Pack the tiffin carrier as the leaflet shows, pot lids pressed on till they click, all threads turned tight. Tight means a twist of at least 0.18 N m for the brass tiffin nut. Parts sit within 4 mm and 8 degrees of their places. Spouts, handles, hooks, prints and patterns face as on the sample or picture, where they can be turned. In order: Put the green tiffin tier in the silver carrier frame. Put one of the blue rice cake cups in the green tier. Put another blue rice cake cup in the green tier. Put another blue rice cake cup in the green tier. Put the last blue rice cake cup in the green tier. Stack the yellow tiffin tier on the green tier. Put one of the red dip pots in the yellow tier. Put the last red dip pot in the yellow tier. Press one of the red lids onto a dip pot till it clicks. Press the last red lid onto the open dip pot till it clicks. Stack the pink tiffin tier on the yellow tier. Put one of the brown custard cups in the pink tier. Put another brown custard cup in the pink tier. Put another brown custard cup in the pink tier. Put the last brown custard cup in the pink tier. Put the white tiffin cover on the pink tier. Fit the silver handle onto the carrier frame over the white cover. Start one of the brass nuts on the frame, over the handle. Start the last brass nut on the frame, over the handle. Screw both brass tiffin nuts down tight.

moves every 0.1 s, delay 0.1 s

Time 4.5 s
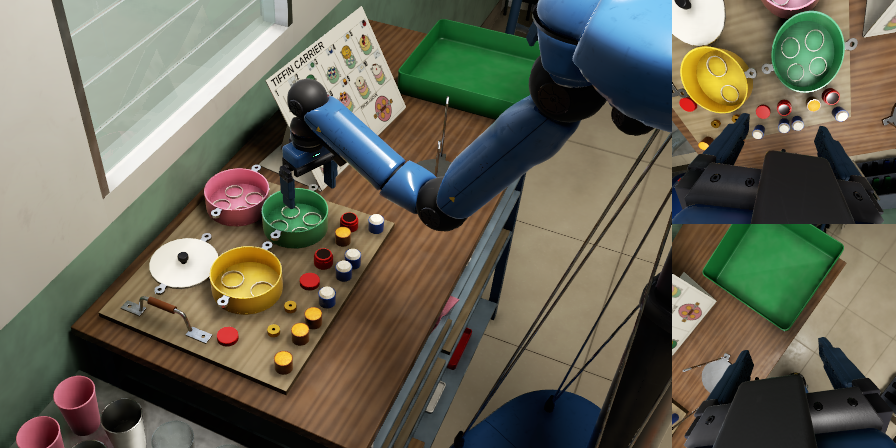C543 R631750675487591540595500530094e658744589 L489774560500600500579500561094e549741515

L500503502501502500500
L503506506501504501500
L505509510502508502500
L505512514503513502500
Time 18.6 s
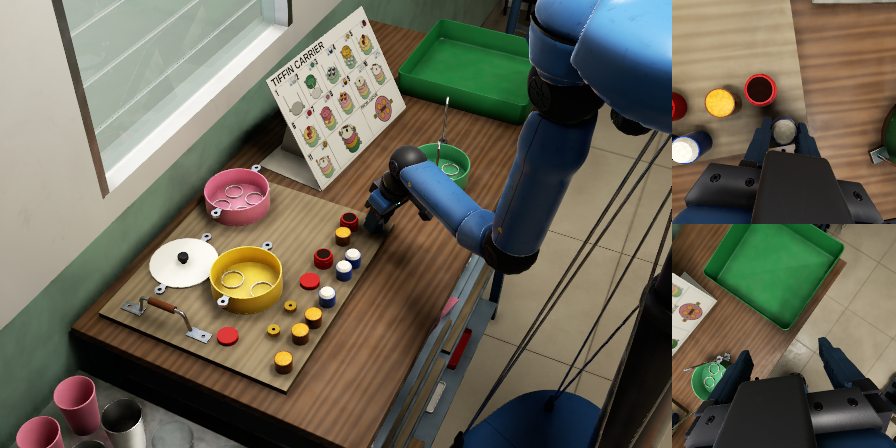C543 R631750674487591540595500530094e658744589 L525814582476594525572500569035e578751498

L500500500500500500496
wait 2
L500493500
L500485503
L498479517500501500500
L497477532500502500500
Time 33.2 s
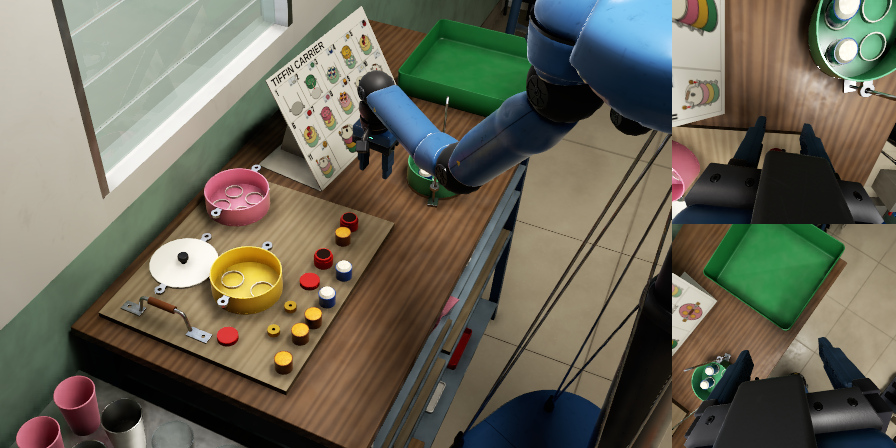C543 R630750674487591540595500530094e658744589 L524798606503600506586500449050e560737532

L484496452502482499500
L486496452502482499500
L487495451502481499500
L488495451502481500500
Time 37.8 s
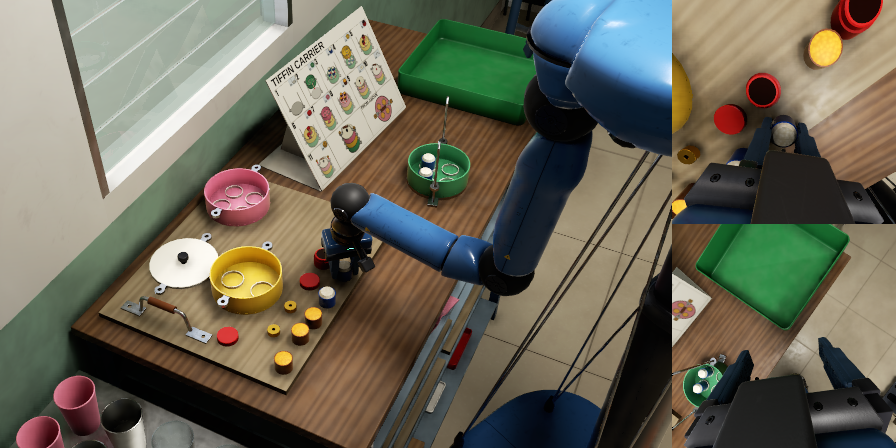C543 R631758674487591540595500530094e658752589 L506815545496599517597500524035e577759493

L507480513500503500497
L515478529500507500497
L520481540500512500497
L524486545500516500497
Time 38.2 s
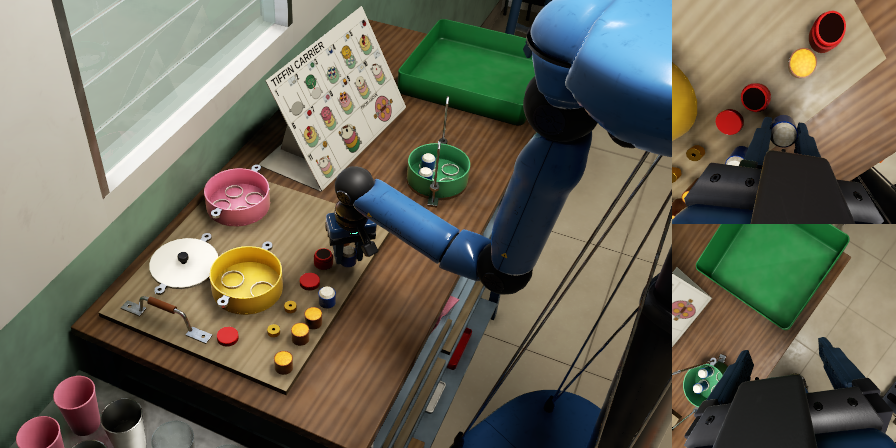C543 R631758674487591540595500530094e658752589 L509808549497599517598500520035e576759494

L525488547500517499500
L525489547501517499500
L524489547501518500500
L525489546500518500500
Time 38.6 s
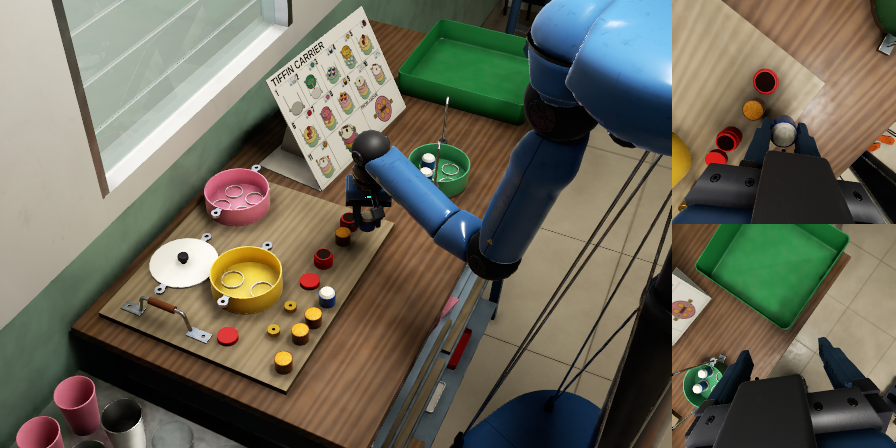C543 R631758674487591540595500530094e658752589 L521801571501599517600500493035e572758502

L525489546500517499500
L525489546501517499500
L526489546501518500500
L527489545500518500500
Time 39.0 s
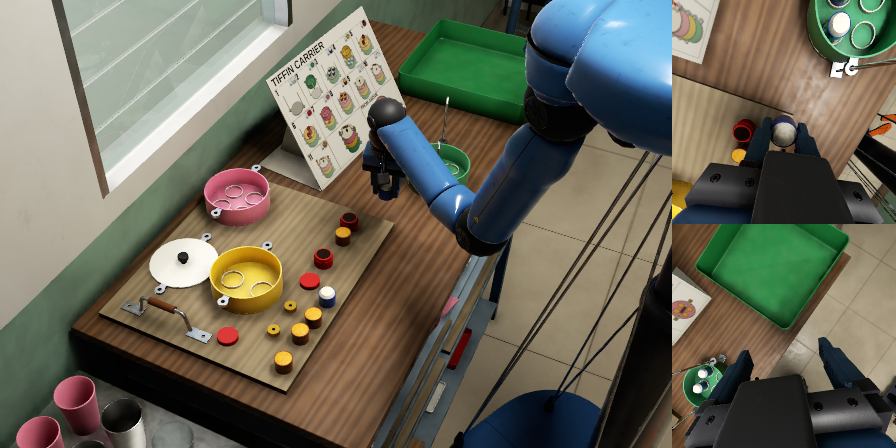C543 R631758674487591540595500530094e658752589 L532797592506599516594500467035e568754515

L528490544500517500500
L530490544501517500500
L532491542501517499500
L535492540500518499500
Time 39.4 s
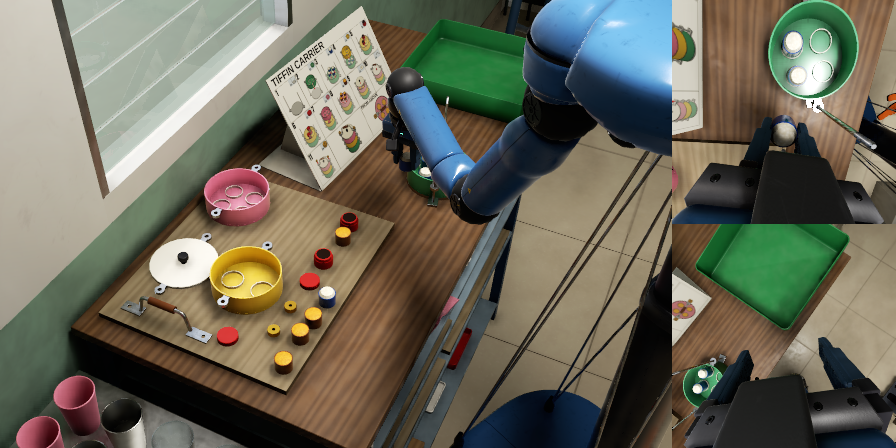C543 R631758674487591540595500530094e658752589 L544793609509599514584500445035e568748530

L538495536500518500497
L542498531501517500500
L541507526501515500500
L538519522501511500497
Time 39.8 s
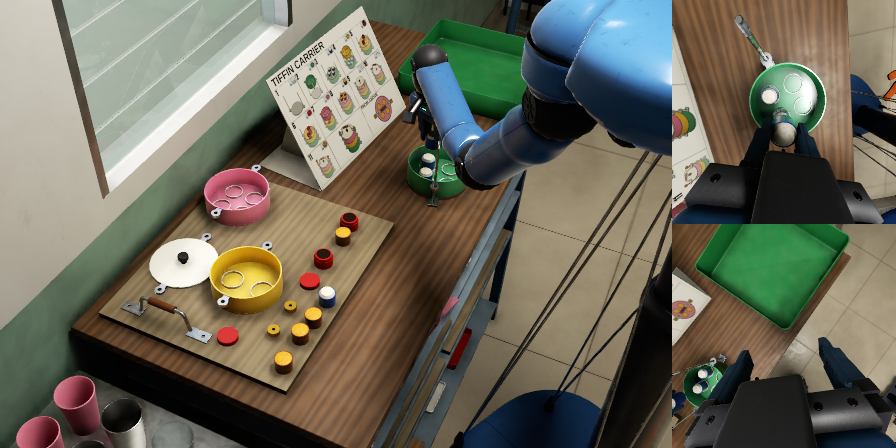C543 R631758674487591540595500530094e658752589 L563790628514599510563499422035e572740544

L525533514500506500497
L510543506500502500497
L501536501501500500497
L498521499501499500497
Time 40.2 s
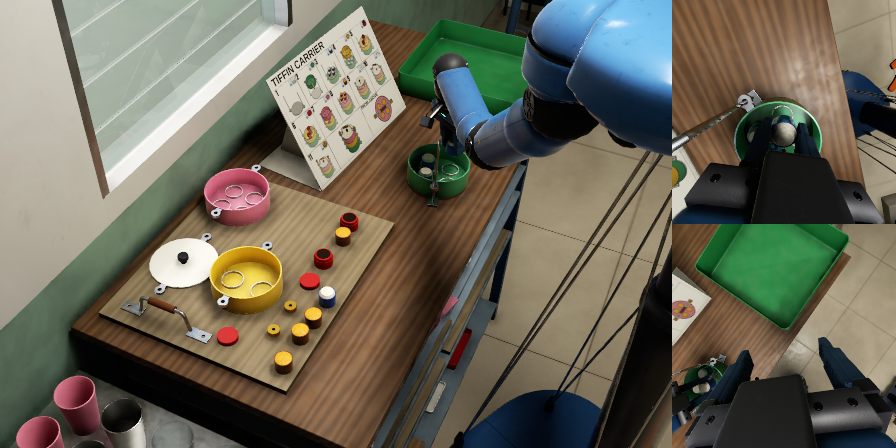C543 R631758674487591540595500530094e658752589 L575804634514599508553499415035e576735551

L498511499501500500497
L499506499500500500497
L500503499500500500497
L500502500500500500497
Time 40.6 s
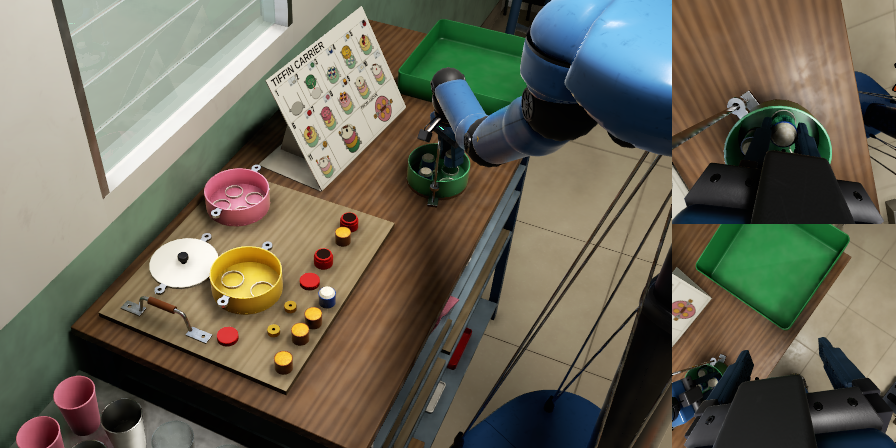C543 R630758674487591540595500530094e658752589 L574810634515599509554500416035e575734552

L500502500500500500497
L500500500500500500497
L500500500500500500497
L500500500500500500497
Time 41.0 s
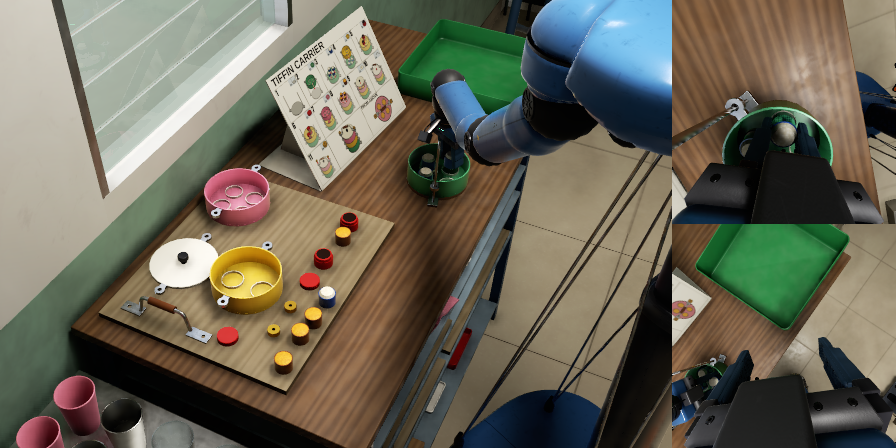C543 R631758674487591540595500530094e658752589 L574811634515599509553500416035e575734552

L500499500500500500497
L500499500500499500497
L500500500500499500497
L500500500500500500497
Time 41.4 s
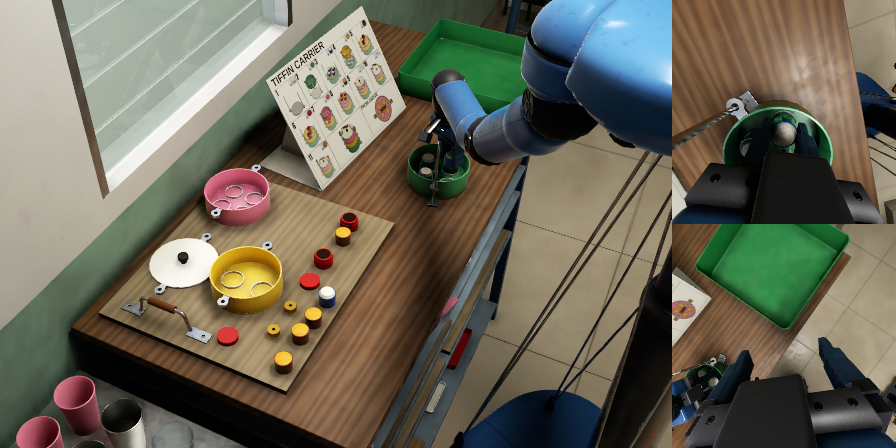C543 R631758674487591540595500530094e658752589 L574811634514599509554500416035e575733552

L500501500500501500497
L499504500500500500497
L499506500
L500507500501500500497
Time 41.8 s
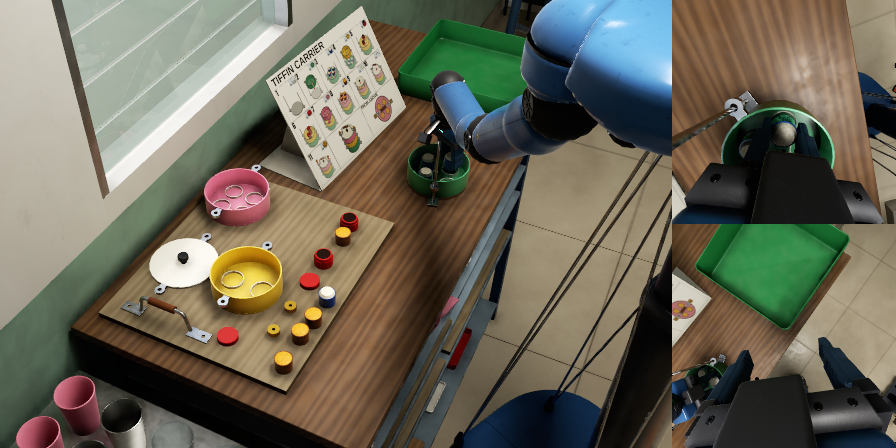C543 R631758674487591540595500530094e658752589 L574812634514599509554500416035e575733553

L500507499501500500497
L500507499500500500510
L500504500500500500508
hold
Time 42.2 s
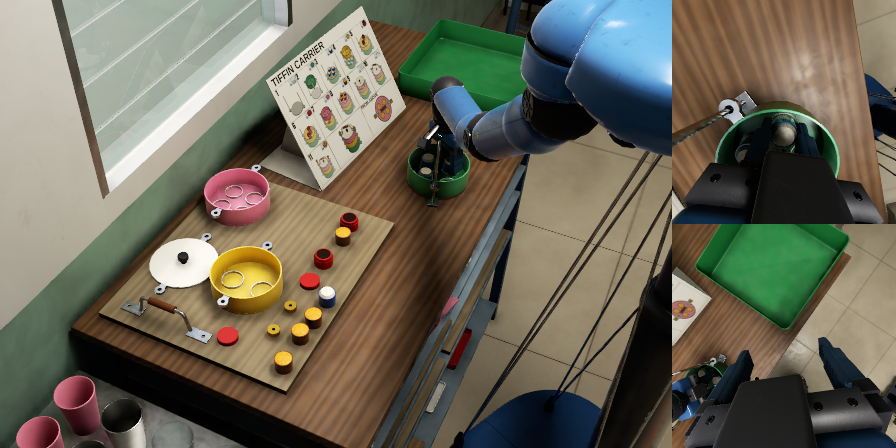C543 R631758674487591540595500530094e658752589 L574815634514598509554500416035e575732553

hold
hold
hold
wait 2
R500498500 L500498500
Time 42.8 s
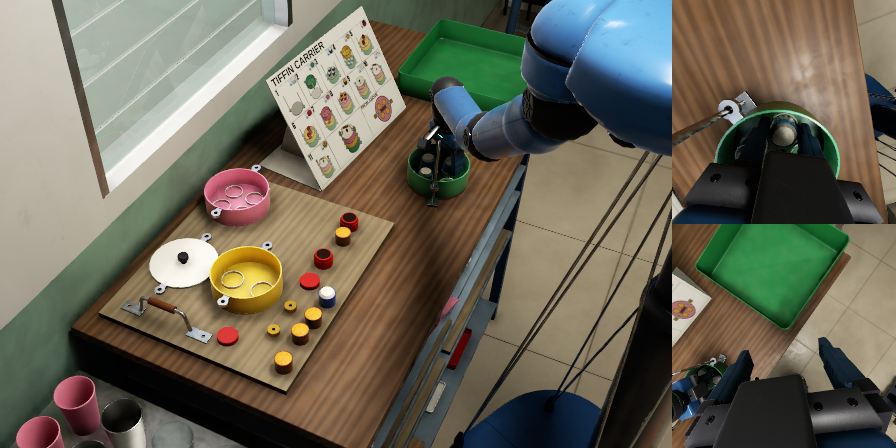C543 R631758674487591540595500530094e658752589 L574816634514598510554500416043e575732553

R500493500e500493500 L500493500e500491501
R500485500e500485499 L500486500e500482502
R500482500e500481499 L500481500e500479502
R500484499e500484499 L501484499e500483501
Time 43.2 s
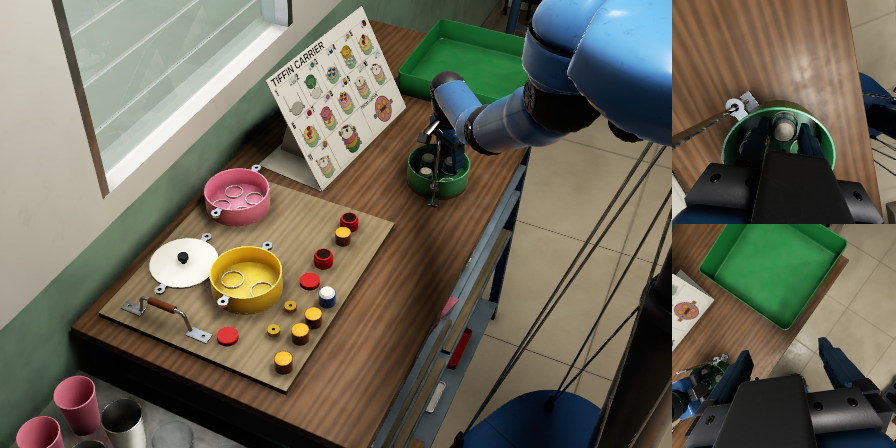C543 R630753674487591540595500530094e658748589 L574811634515598510554500416043e575728554

R500491499e500491500 L500490499e500490500
hold
L500500500
hold
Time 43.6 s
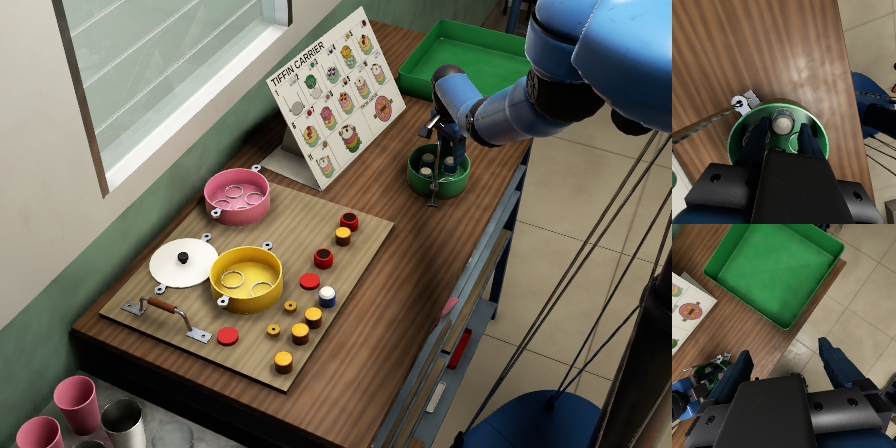C543 R631750674487591540595500530094e658744589 L574808634514598510554500416043e575724554

hold
L499499500
L495493498
L488488495
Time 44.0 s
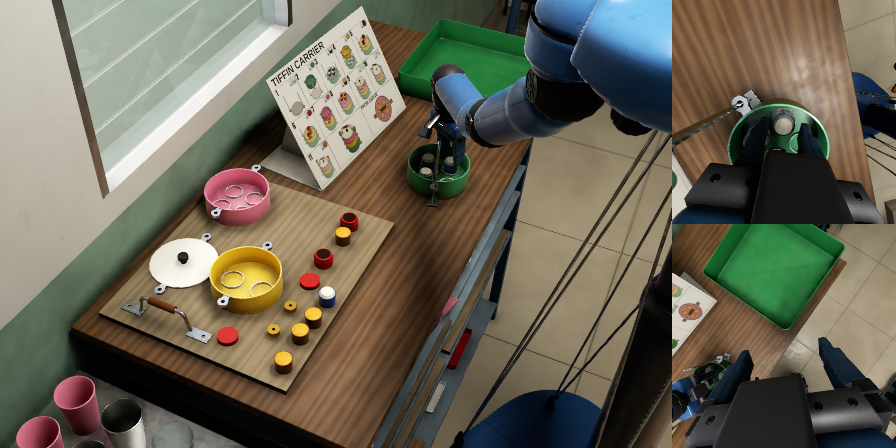C543 R630750674487591540595500530094e658744589 L574808634514598510554500416043e575724553

R500499500 L473489490499495500500
L457491486499490501507
L450495482499487501500
L449498478498485501500
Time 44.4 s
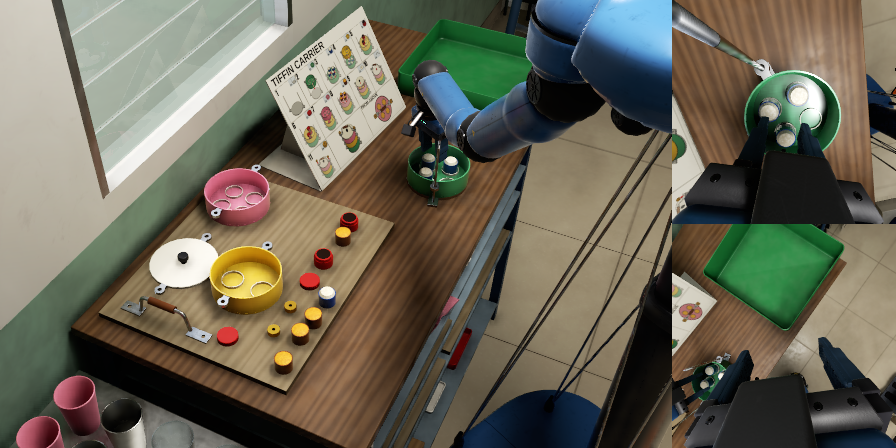C543 R631750674487591540595500530094e658744589 L559802630513599510562500422043e571728548

L453498472498485502500
L458499466498485502500
L463499460498485502500
L467499456498485502500
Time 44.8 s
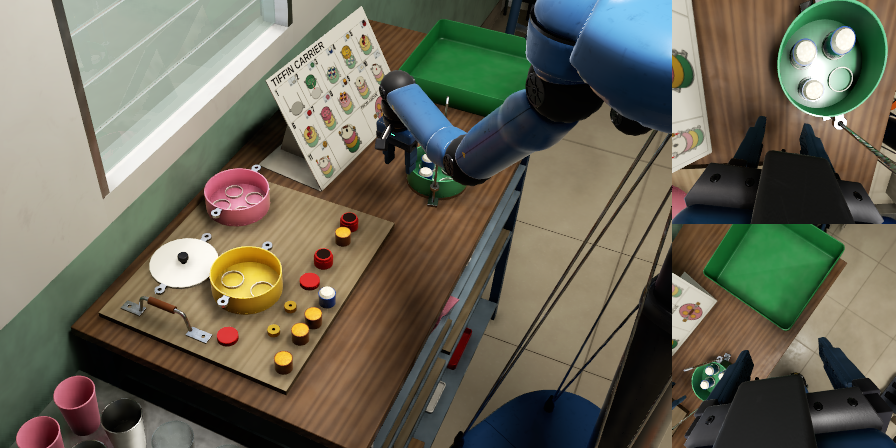C543 R630750674487591540595500530094e658744589 L541802619509599510577500436050e564734538

L470499453498485501500
L472499452498486501500
L475500451498486501500
L477500450497485501500
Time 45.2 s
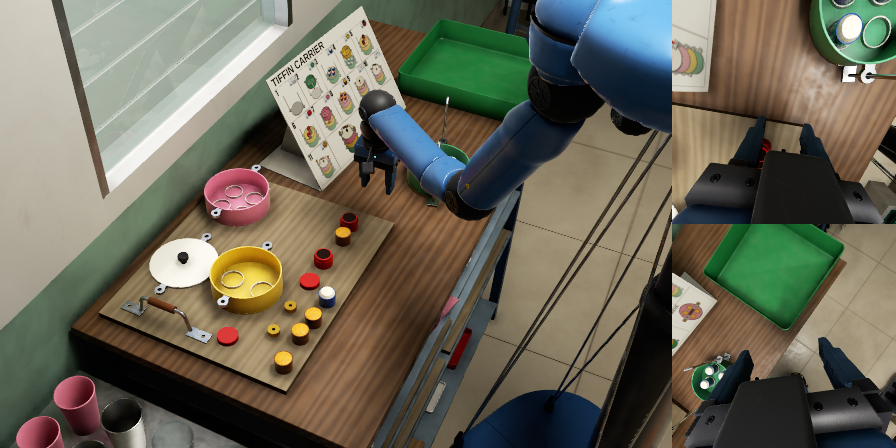C543 R631750674487591540595500530094e658744589 L525801596504599509591500458050e564742523

L479499450497485501500
L480499449498485501500
L481499448498485500500
L481499448497485500500
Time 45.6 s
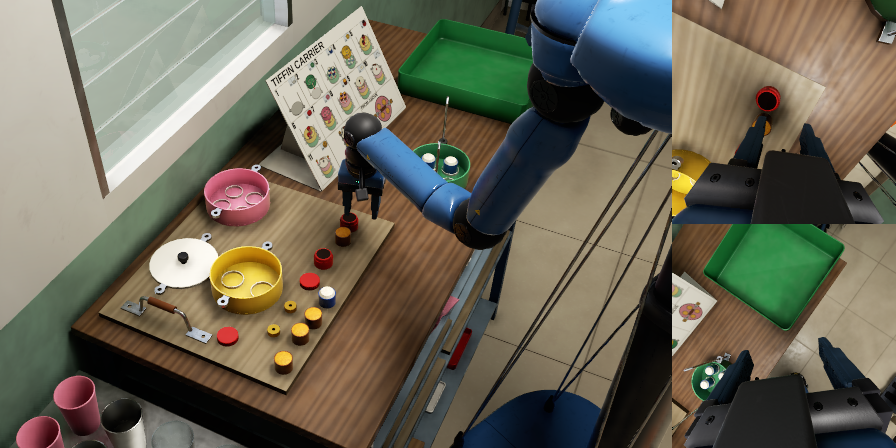C543 R631750674487591540595500530094e658744589 L515801573501600507598500480050e566747510

L481499448497485500500
L481500448497486500500
L481500448497486500500
L481501449497485500500
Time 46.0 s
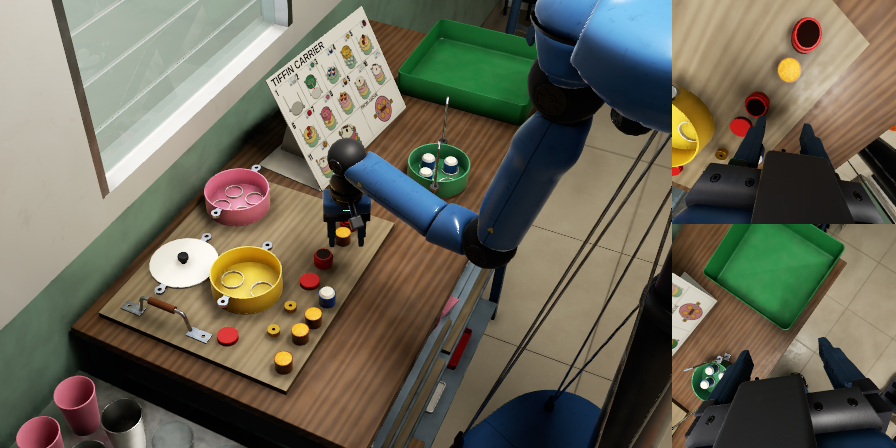C543 R631750674487591540595500530094e658744589 L506801550501600503600499503050e569750500

L482504450497486500500
L483506454498488500500
L488509467499493500500
L494510482
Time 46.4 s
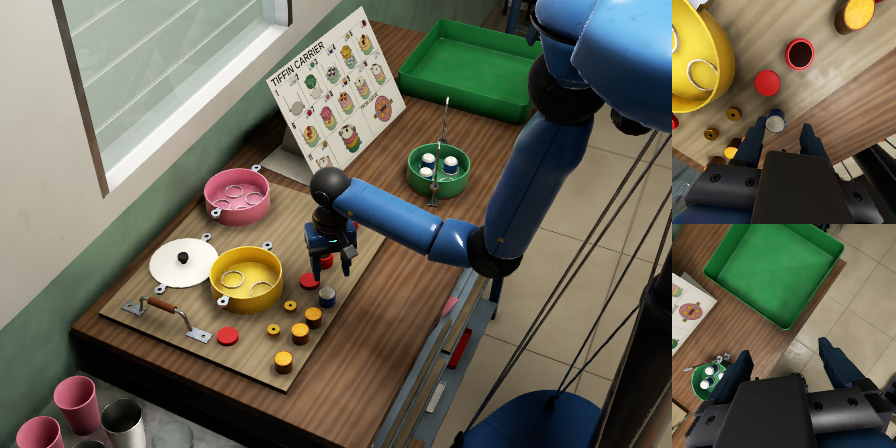C543 R631750674487591540595500530094e658744589 L499802529501600501597499523050e570750495

L497507493
L498502498499500501500
hold
L500500500
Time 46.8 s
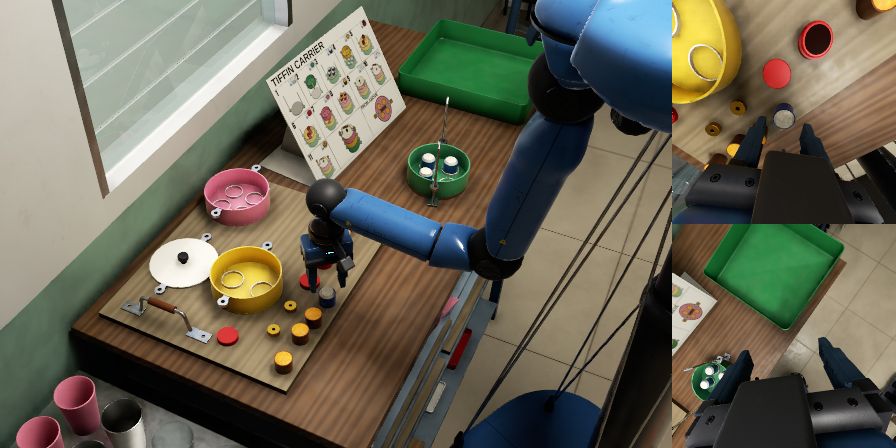C543 R631750674487591540595500530094e658744589 L497805525500600500597500523050e571750494

hold
hold
L500505501
L500511501
L500517501
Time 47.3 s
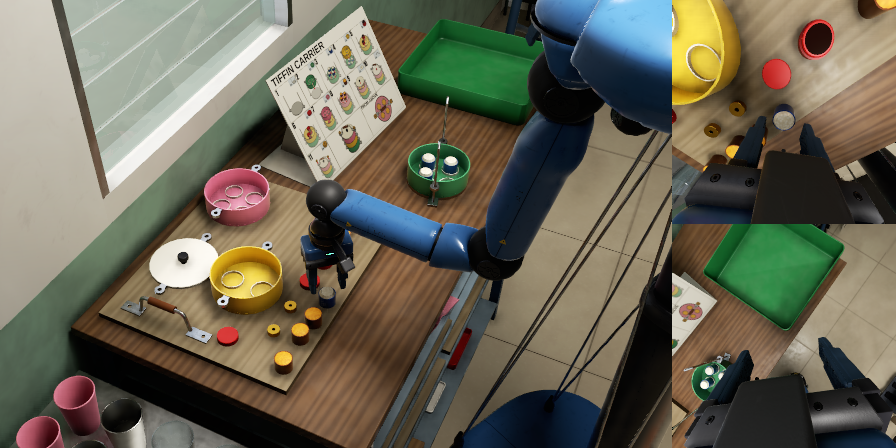C543 R631750674487591540595500530094e658744589 L497806526500600500597500523050e571750494

L501521500
L500518500
L500512500500500500482
L500506500
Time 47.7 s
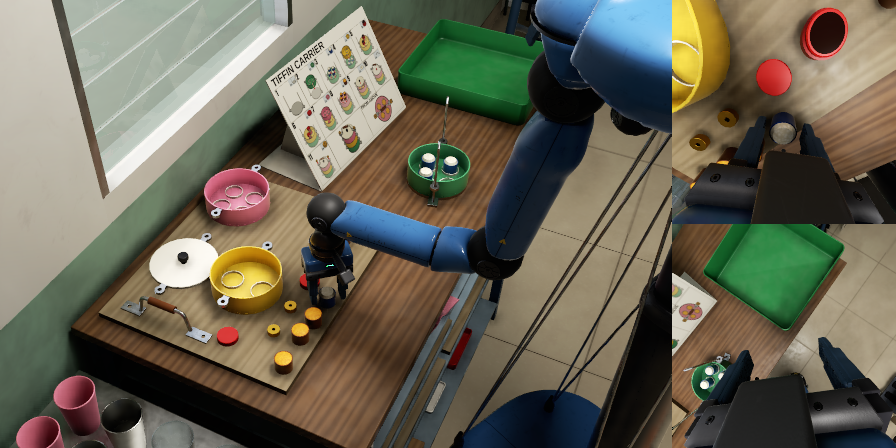C543 R631750674487591540595500530094e658744589 L497815526500600500597500523050e571750494

L500502500
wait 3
L500500500500500500496
hold
hold
L500492500
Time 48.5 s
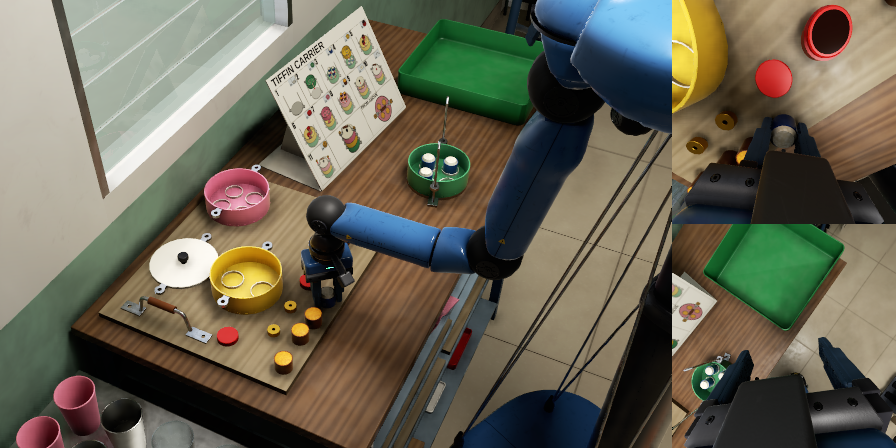C543 R631750674487591540595500530094e658744589 L497816526500600500597500523035e570750494

L501483503
L507478516500499500500
L513477531500498500500
L516480541500497500500
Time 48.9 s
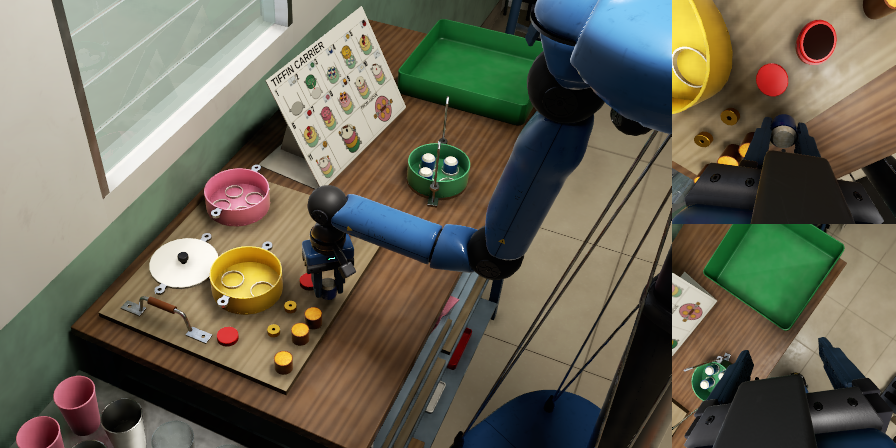C543 R630750674487591540595500530094e658744589 L498811527500600500597500524035e571750495

L518484546500497499500
L518486548501496499500
L518487548501496500500
L519487547501496500500
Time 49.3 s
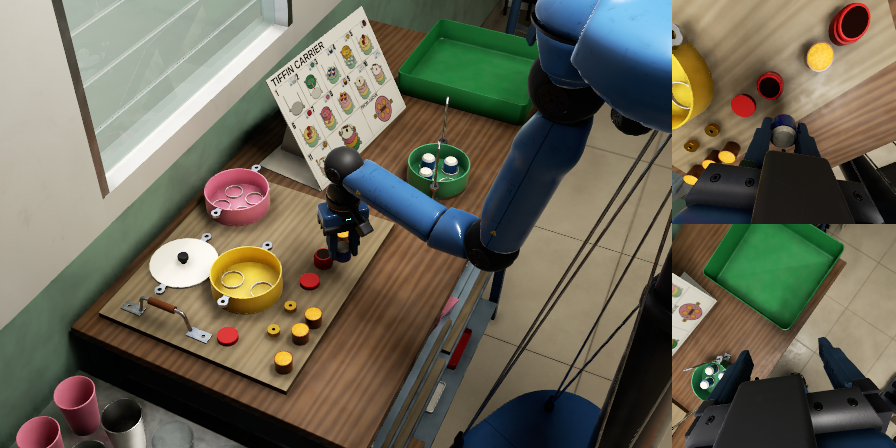C543 R631750674487591540595500530094e658744589 L507802548500600500596500529035e569750500

L519487547500496499500
L519487548500496499500
L519487548501496500500
L520487547501496500500
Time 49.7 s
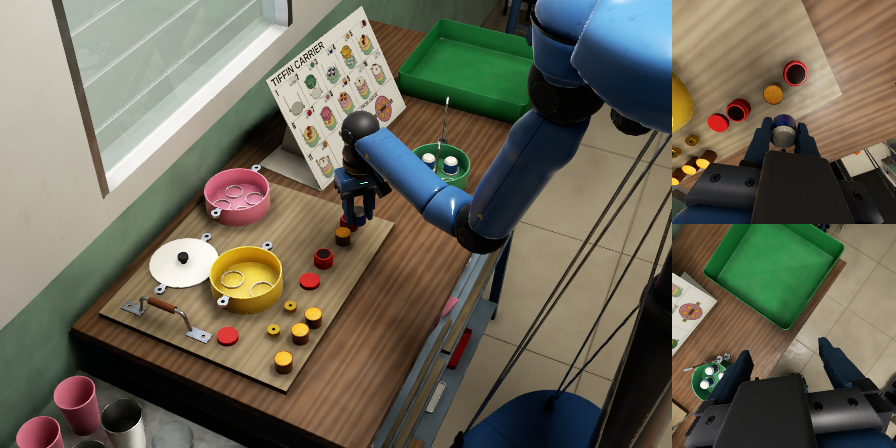C543 R631750674487591540595500530094e658744589 L515796569500600499594500535035e566748509

L521487547500496500500
L523487546500496500500
L525487544501496500500
L528488543501496499500
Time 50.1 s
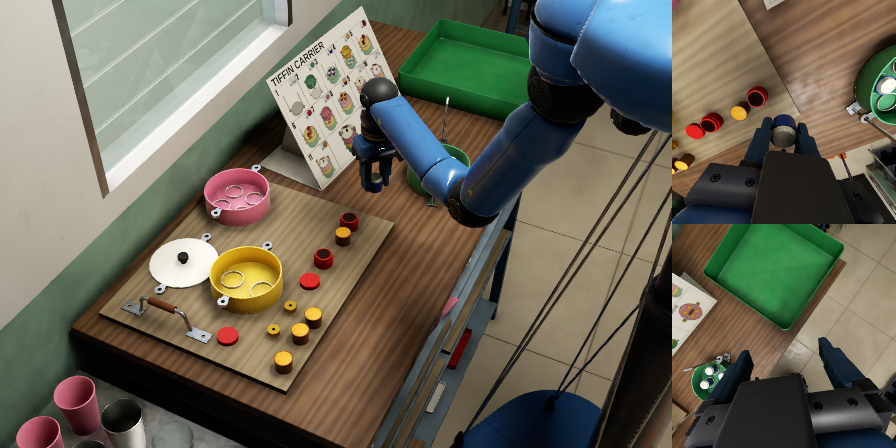C543 R630750674487591540595500530094e658744589 L525790590500600499591501541035e565743522

L530489541500496499500
L534490538500496500500
L538492534501496500500
L543495527501496500500
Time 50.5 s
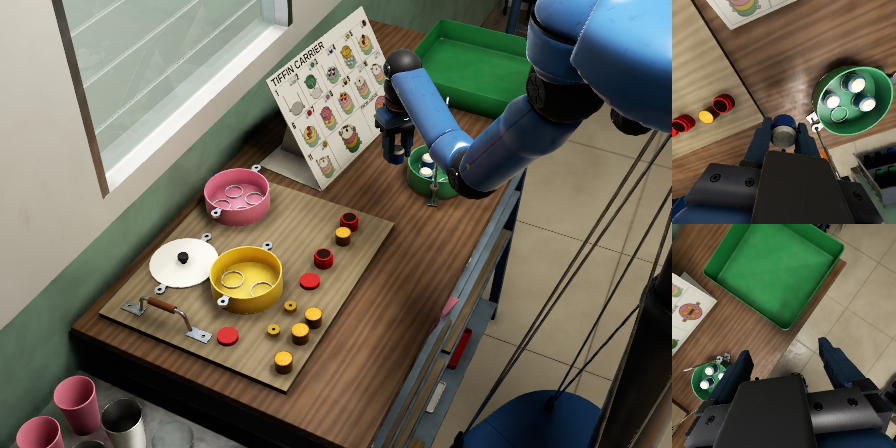C543 R630750674487591540595500530094e658744589 L539786609500600499589500546035e567737534

L548498520500496500500
L550501515500496500500
L548508511501496499500
L535525508
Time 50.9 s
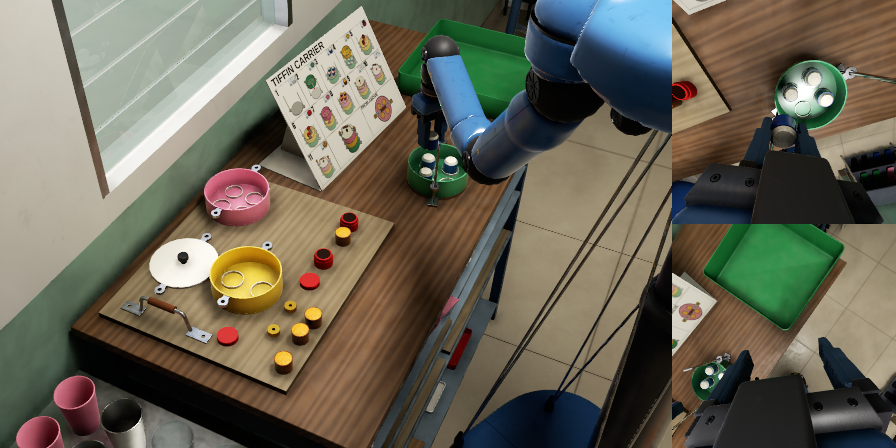C543 R631750674487591540595500530094e658744589 L560785618500600500585501552035e574735540

L520541505
L508547502500500500500
L501546500
L499533499
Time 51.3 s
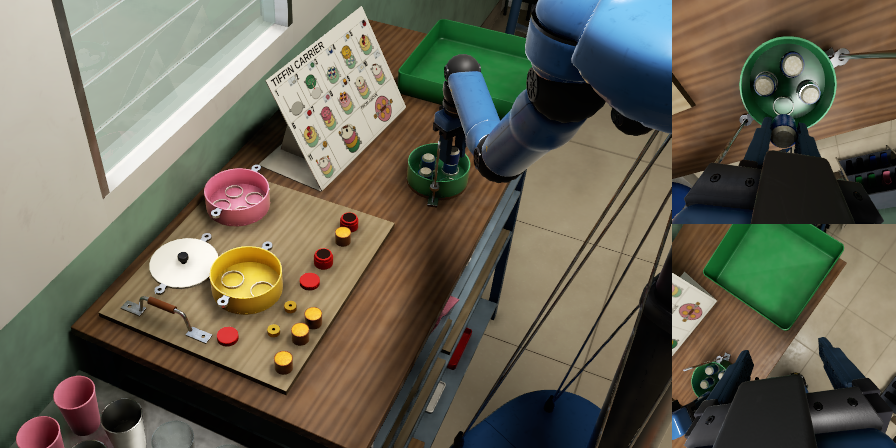C543 R631750674487591540595500530094e658744589 L571800620500600500584500554035e579735541

L499517500
L499508500
L499505499
L500504499
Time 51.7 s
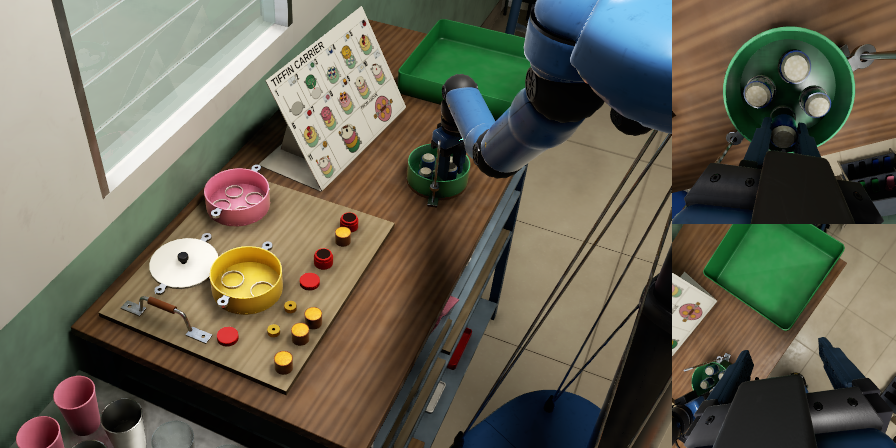C543 R630750674487591540595500530094e658744589 L571810621500600500584500554035e578733543

hold
L500501501
hold
hold
